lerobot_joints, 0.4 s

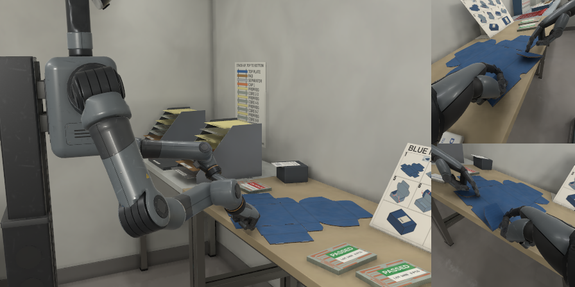R joints 11 25 -49 98 14 -42 47, 501 15 808, -6 38 -92, 96 28 5, 0, tips 35 77 94, 30 112 120, 6 41 65, -13 37 59. L joints 10 38 -18 87 75 -57 -24, 535 232 807, -18 -33 -93, -82 57 -5, 0, tips 35 -77 94, 30 -113 119, 6 -41 64, -13 -37 59. Torso joints 737. Base. Camera -3 -1288 1344, 31 93 -18, 95 -32 -2
{"right_j1.pos": 11.0, "right_j2.pos": 24.7, "right_j3.pos": -49.5, "right_j4.pos": 97.9, "right_j5.pos": 13.9, "right_j6.pos": -41.6, "right_j7.pos": 46.9, "right_grip.pos": 0, "right_thumb_x.pos": 35.3, "right_thumb_y.pos": 77.4, "right_thumb_z.pos": 94.5, "right_index_x.pos": 29.8, "right_index_y.pos": 112.4, "right_index_z.pos": 119.6, "right_middle_x.pos": 5.6, "right_middle_y.pos": 40.7, "right_middle_z.pos": 64.9, "right_ring_x.pos": -13.0, "right_ring_y.pos": 37.1, "right_ring_z.pos": 59.2, "left_j1.pos": 10.2, "left_j2.pos": 38.2, "left_j3.pos": -18.0, "left_j4.pos": 87.5, "left_j5.pos": 75.3, "left_j6.pos": -57.1, "left_j7.pos": -24.3, "left_grip.pos": 0, "left_thumb_x.pos": 35.2, "left_thumb_y.pos": -77.0, "left_thumb_z.pos": 94.4, "left_index_x.pos": 29.9, "left_index_y.pos": -113.4, "left_index_z.pos": 119.3, "left_middle_x.pos": 5.6, "left_middle_y.pos": -40.6, "left_middle_z.pos": 64.2, "left_ring_x.pos": -13.0, "left_ring_y.pos": -37.3, "left_ring_z.pos": 59.2, "t1.pos": 737.0, "forward.pos": 0.0, "left.pos": 0.0, "turn_left.pos": 0.0}

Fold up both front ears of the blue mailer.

{"right_j1.pos": 8.0, "right_j2.pos": 26.5, "right_j3.pos": -46.2, "right_j4.pos": 108.8, "right_j5.pos": 0.8, "right_j6.pos": -57.7, "right_j7.pos": 52.7, "right_grip.pos": 0, "right_thumb_x.pos": 35.3, "right_thumb_y.pos": 77.5, "right_thumb_z.pos": 94.4, "right_index_x.pos": 29.8, "right_index_y.pos": 109.5, "right_index_z.pos": 120.5, "right_middle_x.pos": 5.6, "right_middle_y.pos": 40.8, "right_middle_z.pos": 64.9, "right_ring_x.pos": -13.3, "right_ring_y.pos": 37.2, "right_ring_z.pos": 60.0, "left_j1.pos": 6.0, "left_j2.pos": 43.6, "left_j3.pos": -15.3, "left_j4.pos": 99.0, "left_j5.pos": 60.8, "left_j6.pos": -53.3, "left_j7.pos": -10.2, "left_grip.pos": 0, "left_thumb_x.pos": 35.2, "left_thumb_y.pos": -76.9, "left_thumb_z.pos": 94.4, "left_index_x.pos": 29.8, "left_index_y.pos": -108.6, "left_index_z.pos": 120.6, "left_middle_x.pos": 5.6, "left_middle_y.pos": -40.5, "left_middle_z.pos": 64.9, "left_ring_x.pos": -12.8, "left_ring_y.pos": -37.4, "left_ring_z.pos": 59.8, "t1.pos": 736.8, "forward.pos": 0.1, "left.pos": 0.0, "turn_left.pos": 0.0}
